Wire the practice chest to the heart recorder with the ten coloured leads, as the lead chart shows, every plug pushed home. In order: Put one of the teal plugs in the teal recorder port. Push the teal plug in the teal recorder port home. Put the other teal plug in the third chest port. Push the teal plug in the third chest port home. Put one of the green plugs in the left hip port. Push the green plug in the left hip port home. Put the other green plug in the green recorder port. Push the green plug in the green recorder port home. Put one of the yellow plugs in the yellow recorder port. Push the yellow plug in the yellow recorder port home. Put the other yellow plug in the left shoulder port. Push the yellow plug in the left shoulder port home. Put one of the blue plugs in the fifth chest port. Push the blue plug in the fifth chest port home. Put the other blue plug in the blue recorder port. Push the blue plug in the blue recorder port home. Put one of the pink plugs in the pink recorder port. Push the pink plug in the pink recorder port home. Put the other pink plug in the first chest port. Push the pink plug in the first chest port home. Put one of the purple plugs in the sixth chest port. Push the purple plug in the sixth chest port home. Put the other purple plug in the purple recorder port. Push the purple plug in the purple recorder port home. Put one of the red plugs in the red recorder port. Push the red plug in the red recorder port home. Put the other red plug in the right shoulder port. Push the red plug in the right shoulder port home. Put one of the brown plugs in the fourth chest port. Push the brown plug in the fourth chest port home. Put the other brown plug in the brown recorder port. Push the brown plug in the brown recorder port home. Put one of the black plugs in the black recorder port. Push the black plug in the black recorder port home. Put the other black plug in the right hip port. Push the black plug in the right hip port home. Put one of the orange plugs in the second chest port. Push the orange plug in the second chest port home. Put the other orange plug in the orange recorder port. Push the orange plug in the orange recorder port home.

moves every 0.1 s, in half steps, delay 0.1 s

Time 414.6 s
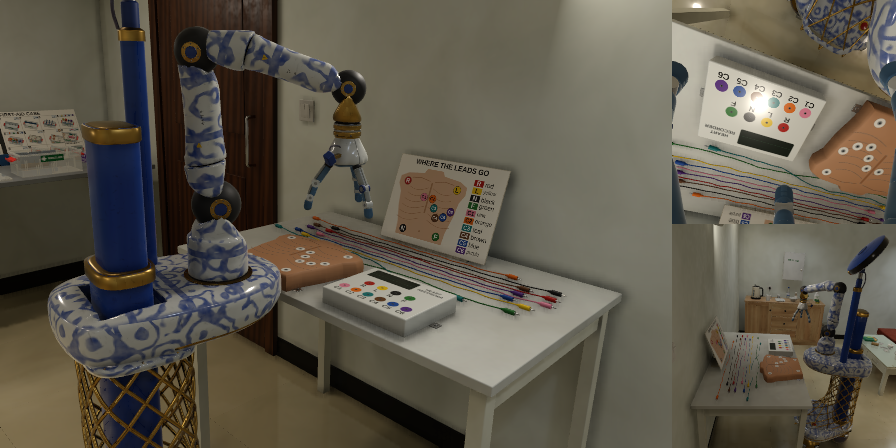C516 R506581564500600500441500581142t500418647i571541647m429541647e427501568

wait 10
R500494500t500506500i495497500m505497500
R500490500t500512500i490494500m510494500
Rt500511500i490494500m510494500
Rt500509499i491495499m509495499
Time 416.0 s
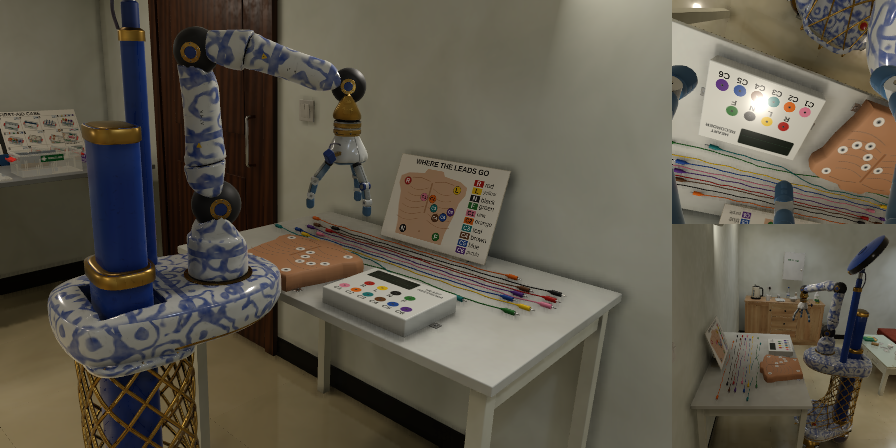C516 R506580564500600500441500581130t500427647i563536647m437536647e426501567

Rt500506500i491495500m509495500
Rt500505500i490495500m510495500
Rt500506500i490494500m510494500
Rt500507500i490494500m510494500
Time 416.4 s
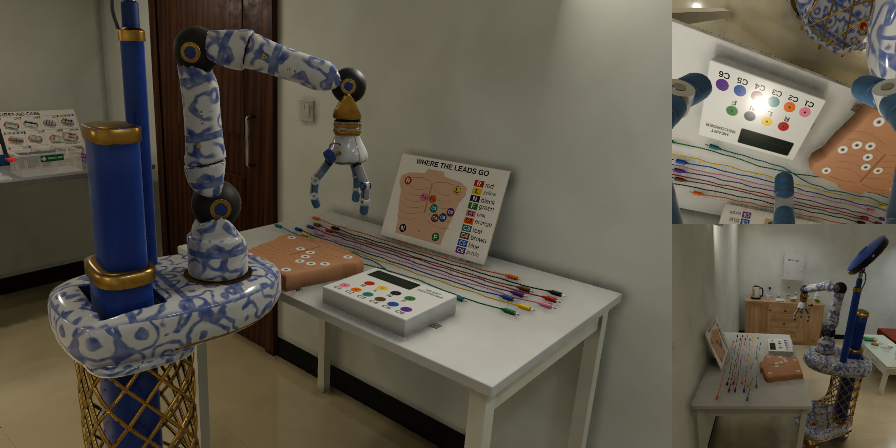C516 R506580564500600500441500581111t500434647i554531647m446531647e426501567

R500498500t500508500i490494500m510494500
R500488500t500508500i490494499m510494499e500488500
R500472500t500508500i490494495m510494495e500472500
R500458500t500508500i490494491m510494491e500460500
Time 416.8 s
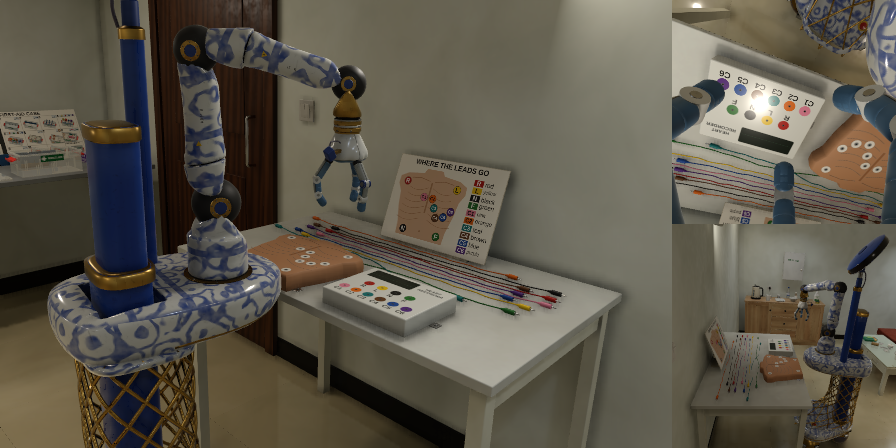C516 R506578564500600500441500581083t500445647i540523646m460523646e426501567

R500450500t500509500i489494487m511494487e498458499
R500450500t500510497i490494490m510494490e498458499
R500454500t500512492i490494494m510494494e500458500
R500460500t500512489i491495499m509495499e502458501
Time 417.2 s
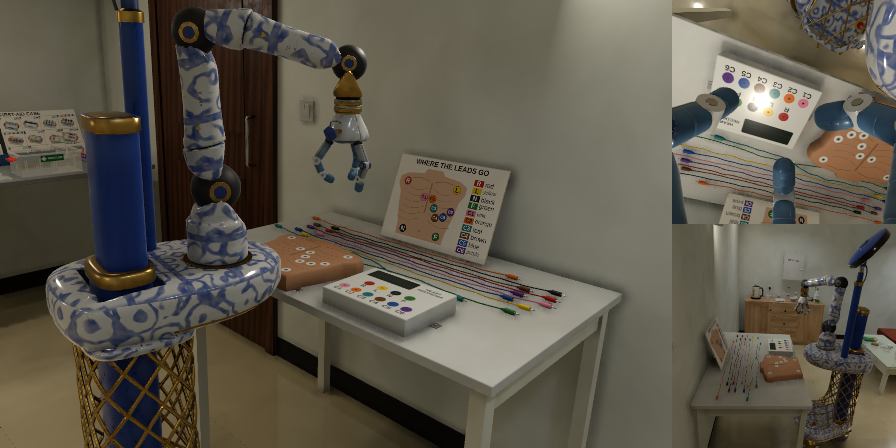C516 R506568564500600500441500581054t500457645i527515633m473515633e426492567

R500470500t500512489i495497500m505497500e502458501
R500484500t500510493i496498500m504498500e502472501
Rt500508497i496498500m504498500
Rt500506499m503498500
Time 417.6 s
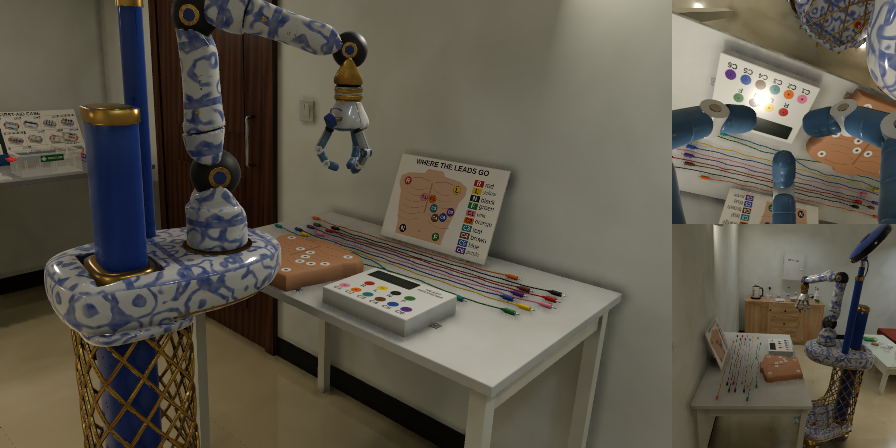C516 R506562564500600500441500581034t500471633i520511633m480511633e426483567

Rt500505500i498499500
Rt500504500
Rt500503499i498499499m502499499
Rt500505497i494496496m506497496 B501506505
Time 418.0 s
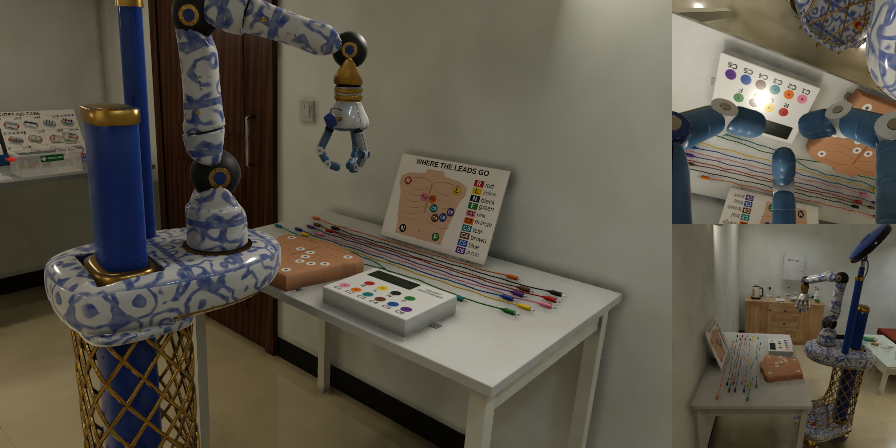C516 R506562564500600500441500581026t500477633i517510633m483510633e426484567

Rt500500499i499499499m501500499 B502518515
Rt500501501i502501501m498501501 B503530524
B504538532
B504543536
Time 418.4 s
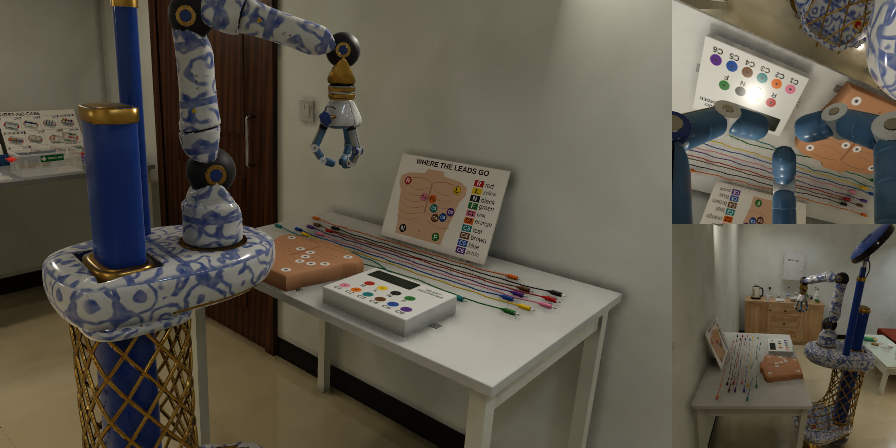C516 R501562576500600500437500577022t500479632i516509632m484509632e423484574

B504543536
B504539533
B503531526
B502519516
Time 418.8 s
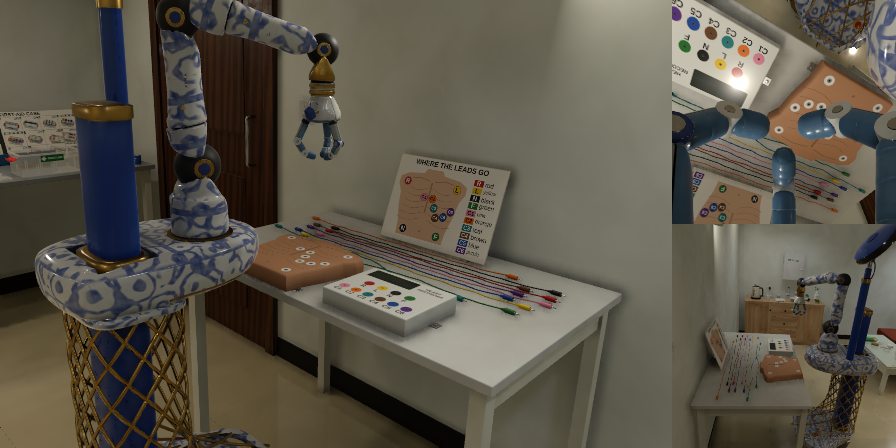C516 R491562598500600500430500571024t500480633i517510633m483510633e412484590

hold
hold
hold
hold
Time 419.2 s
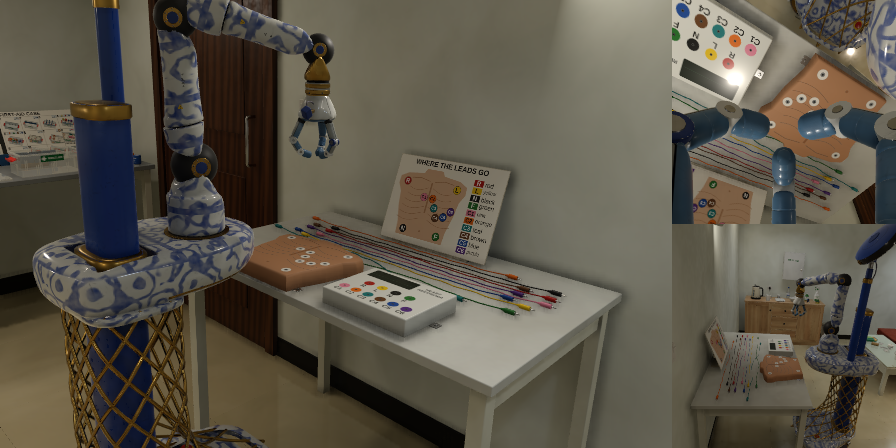C516 R489562603500600500428500569024t500480633i517510633m483510633e409484593

hold
hold
hold
hold
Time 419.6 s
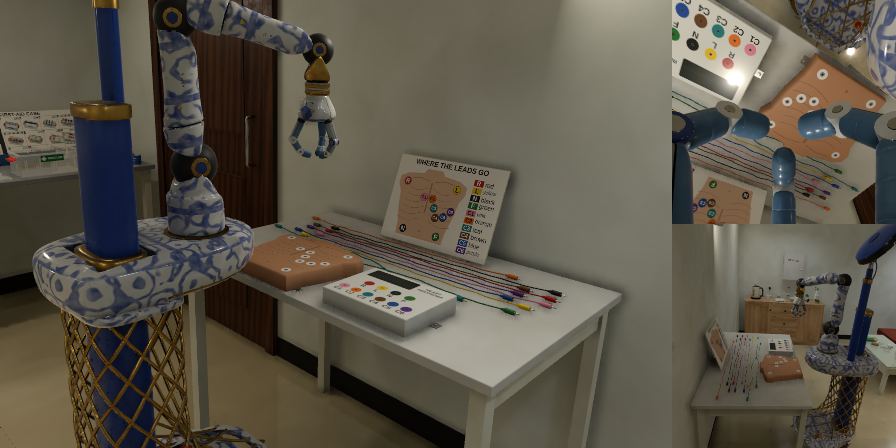C516 R488562604500600500428500569024t500480633i517510633m483510633e409484593

E501503
E503514
E505523
E505523
hold
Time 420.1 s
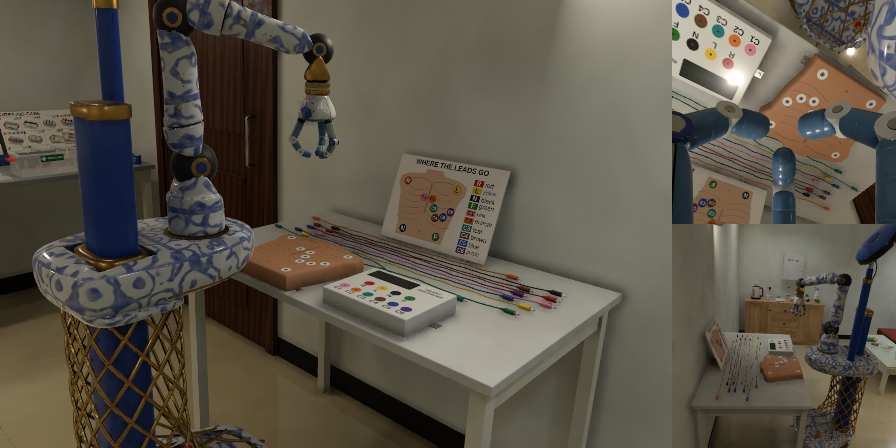C516 R488562603500600500428500569024t500480633i517510633m483510633e409484593

hold
hold
hold
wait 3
R504500499
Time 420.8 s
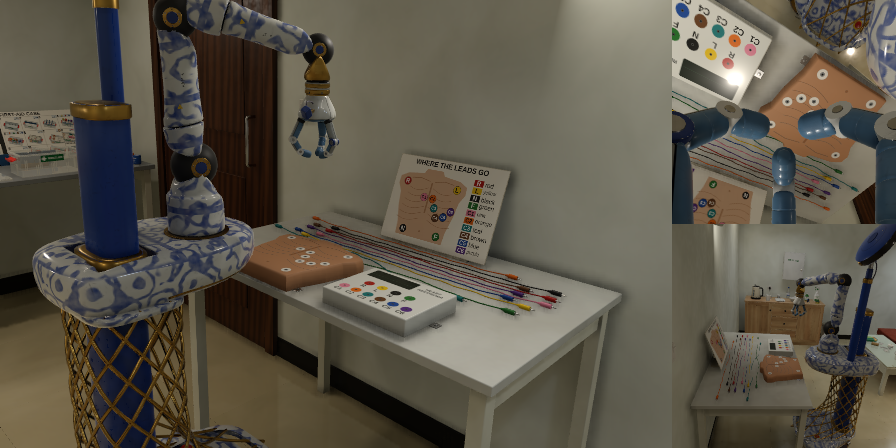C516 R488562603500600500428500569024t500480633i517510633m483510633e409484593

R517502497494502497500
R538504493486506494500
R562506490479508493500
R585512487473510490500
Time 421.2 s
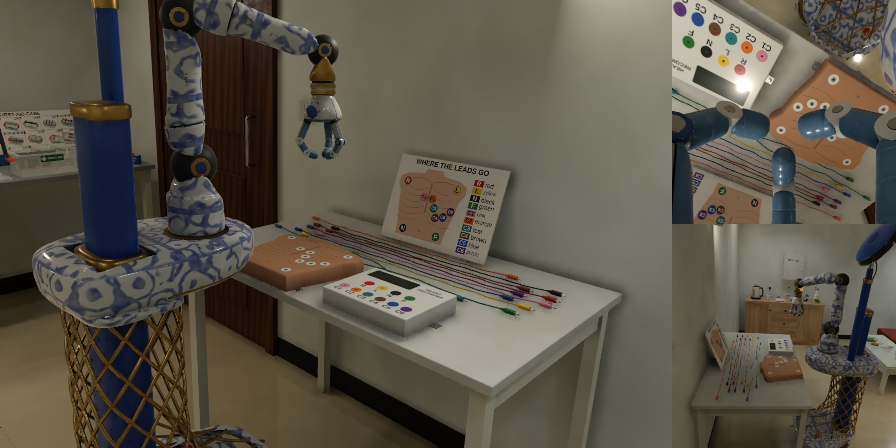C516 R494563602502600493430506571024t500480633i517510633m483510633e413483595

R606518489469510485500
R623526495465508481500
R634538500466506480500e608526551
R643554506469502477500e615538544
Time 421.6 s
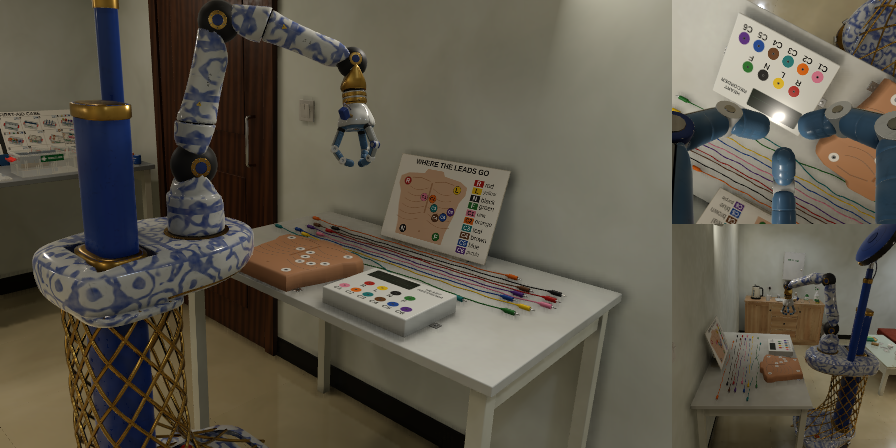C516 R518568600511595470436529571024t500480633i517510633m483510633e431485607

R644570511475500477500e617550540
R637582520481498477500e613562536
R627592524486496477500e603568525
R613598524493494479500e592572520
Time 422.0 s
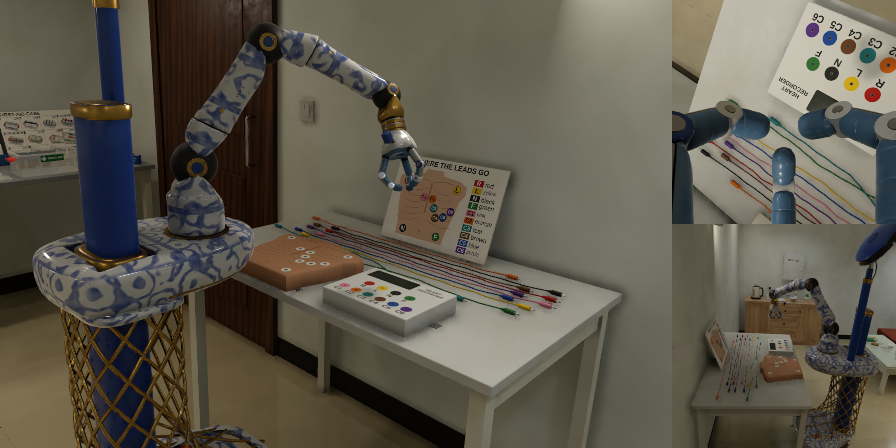C516 R545581602521587456442548566024t500480633i517510633m483510633e457496616

R593596524499494482500e578568511
R575588522502494484500e562562507
R556574518503496486500e547552502
R537556515e531538500
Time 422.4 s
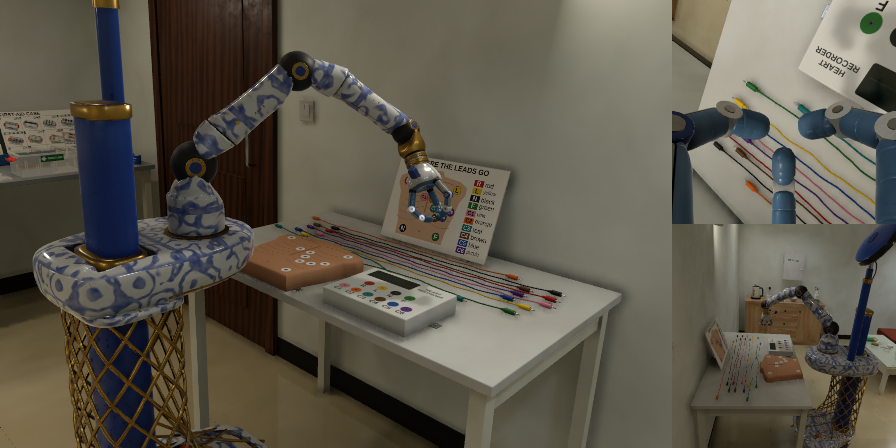C516 R568603607533583455446556563024t500480633i517510633m483510633e476512619

R518532507502498493500
R508512503501498496500
hold
hold
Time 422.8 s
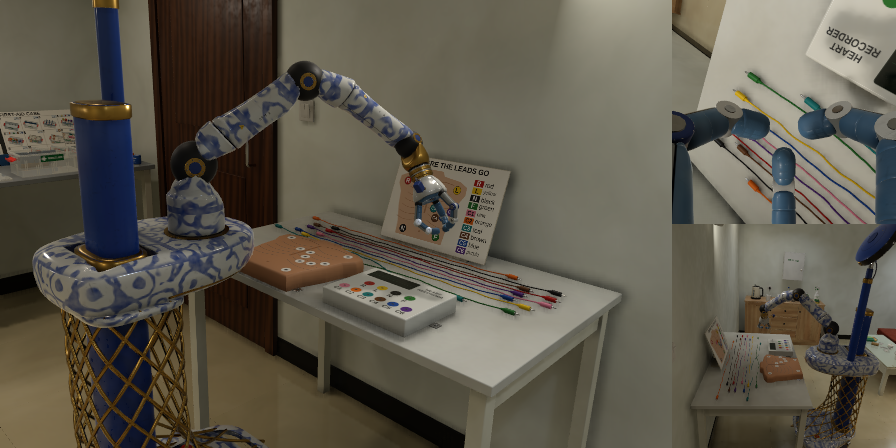C516 R572609608536582455448557563024t500480633i517510633m483510633e480517619

hold
R510506513
R521518524
R518548521
R511572511500498500500
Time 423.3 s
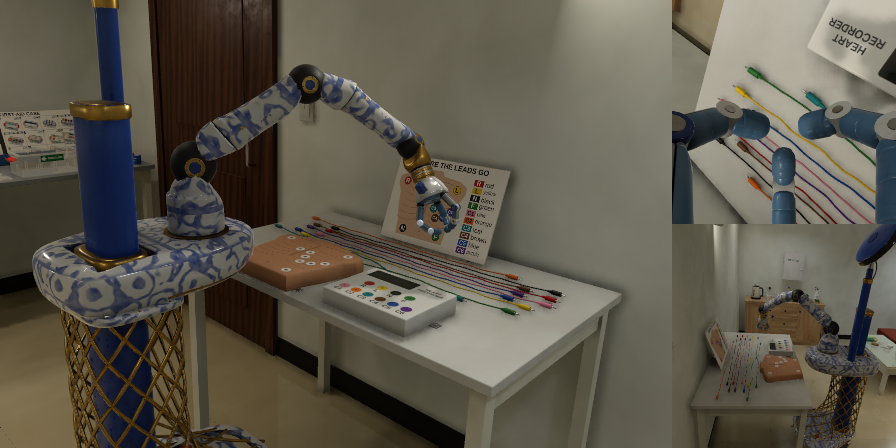C516 R574611611536582456448557563024t500480633i517510633m483510633e482520620

R507586507
R507590507
R506582506
R504568504
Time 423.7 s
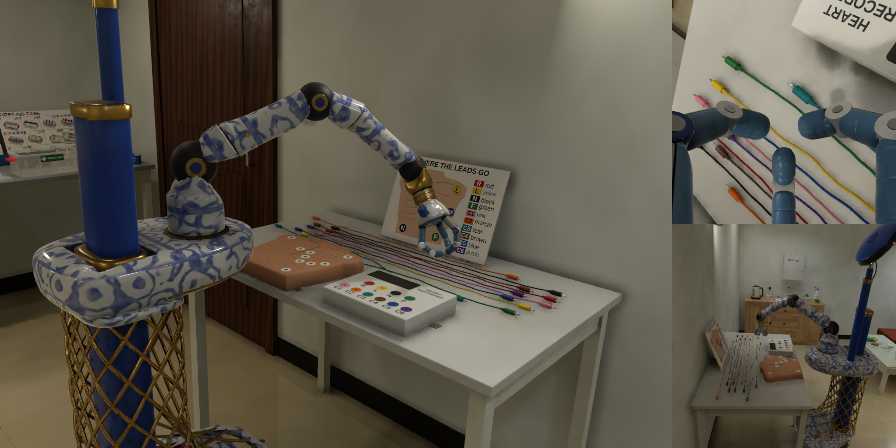C516 R576629613536582456447557563024t500480633i517510633m483510633e488532624

R503552503
R501536501
R500520500
hold
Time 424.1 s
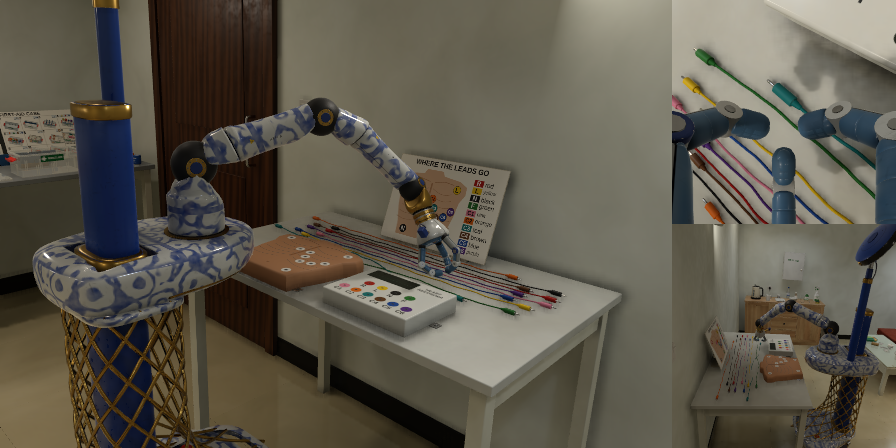C516 R577641614536582456447557563024t500480633i517510633m483510633e491540626

hold
hold
hold
R511512489
R523528475
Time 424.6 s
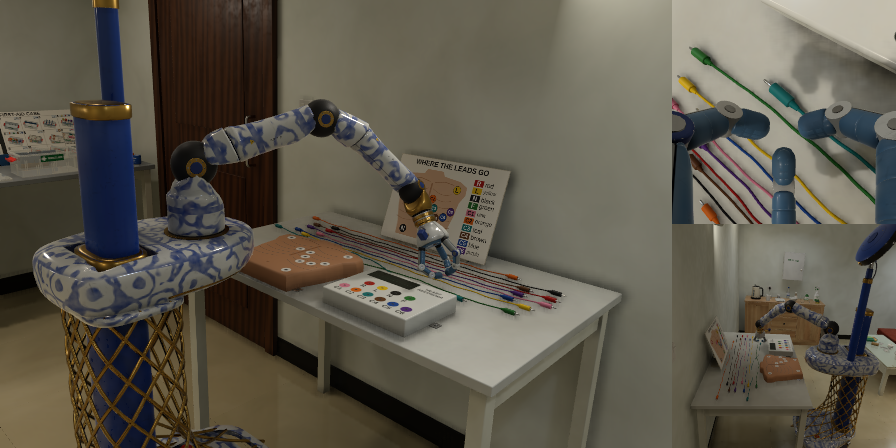C516 R577642614537582456447557563024t500480633i517510633m483510633e491541626

R532540466501498499500
R532542466
R520534478
R510526490
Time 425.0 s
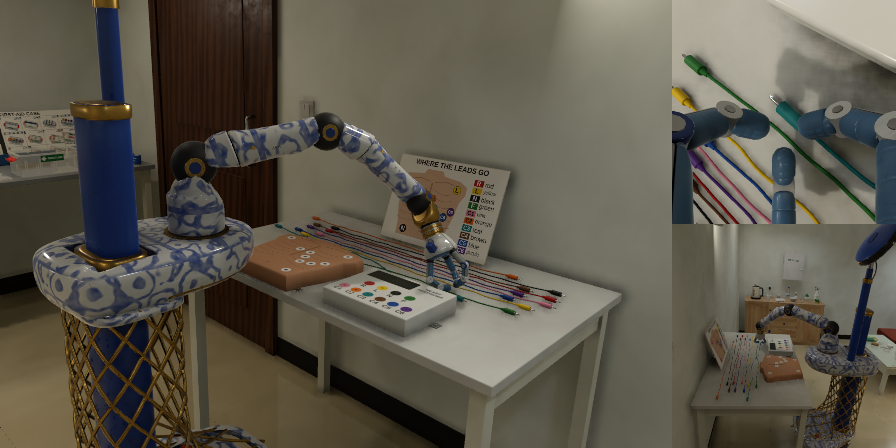C516 R583649607537582457447557563024t500480633i517510633m483510633e495550622

R503520497499500499500
R500516500
R499510501
hold
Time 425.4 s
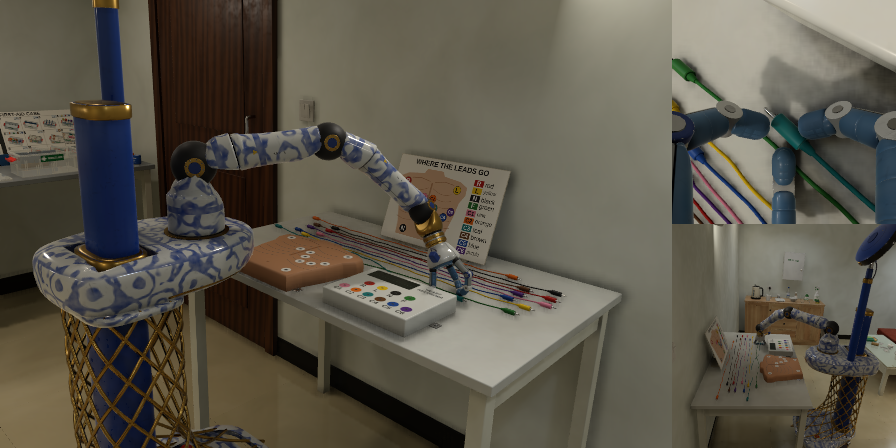C516 R584654606537582456447557563024t500480633i517510633m483510632e496555621

hold
R499504499t500503500i497499500m502500500
R499504499500502500500t500505500i496498500m504499500
R500506497t500505500i496498500
R500508497t500504500i495499500m504499501
